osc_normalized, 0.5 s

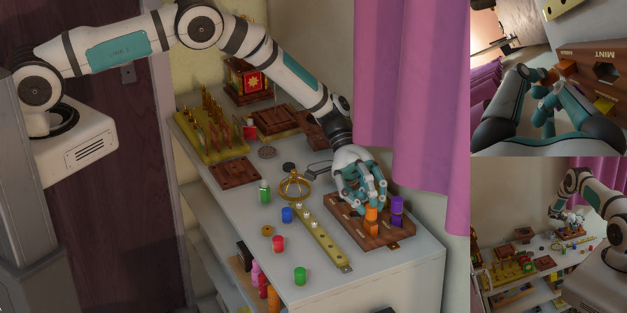R 496 -530 85, -43 -73 -53, 90 -33 -26, 20, tips 0 -16 146, -22 7 87, -9 -14 111, -11 17 149, -39 -13 146. Base. Camera -594 -1286 1115, 57 61 -55, 69 -72 -8

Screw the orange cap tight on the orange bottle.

[0.006, 0.004, 0.003, 0.000, -0.001, -0.080, 0.94, 0.000, -0.086, 0.025, 0.000, 0.000, 0.000, 0.000, 0.000, 0.000, -0.043, 0.074, 0.031, 0.000, 0.000, 0.000, 0.000, 0.000, 0.000]
